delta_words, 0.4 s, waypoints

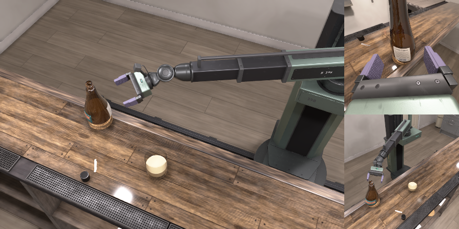R -205 1018 889, -91 22 -34, -39 -24 89, 94. Camera 2129, -1 79 61, 100 1 0

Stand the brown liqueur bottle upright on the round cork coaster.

done
